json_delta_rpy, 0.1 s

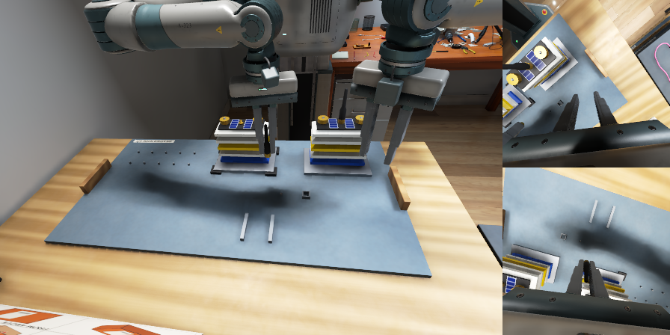R 561 -85 988, 1 0 -100, 14 -99 0, 14. L 610 140 1014, 1 0 -100, 52 86 1, 37. Base. Camera 1049 -15 1344, -75 -17 -64, -15 98 -9

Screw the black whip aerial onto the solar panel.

{"right": {"position": {"x": -11.0, "y": -8.9, "z": 13.5}, "rotation": {"roll": 0.1, "pitch": -0.1, "yaw": 9.7}, "grip": 0.05}}
